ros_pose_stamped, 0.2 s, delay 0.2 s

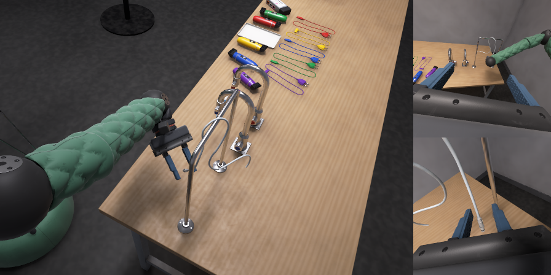R 770 -427 184, 27 -82 -50, -96 -28 -6, 40. L 580 137 598, 51 -78 -37, -84 -54 -2, 110. Camera 646 -868 967, 22 56 -80, 96 -25 9
right_pose: {position: {x: 0.7701, y: -0.4269, z: 0.1844}, orientation: {x: 0.683, y: -0.531, z: 0.417, w: 0.279}}
right_gripper: {position: 0.0405}
left_pose: {position: {x: 0.5798, y: 0.1368, z: 0.5976}, orientation: {x: 0.726, y: -0.401, z: 0.494, w: 0.261}}
left_gripper: {position: 0.1100}

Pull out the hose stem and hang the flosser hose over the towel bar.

right_pose: {position: {x: 0.7475, y: -0.4002, z: 0.1791}, orientation: {x: 0.696, y: -0.536, z: 0.410, w: 0.246}}
right_gripper: {position: 0.0604}
left_pose: {position: {x: 0.5797, y: 0.1369, z: 0.5976}, orientation: {x: 0.725, y: -0.401, z: 0.495, w: 0.261}}
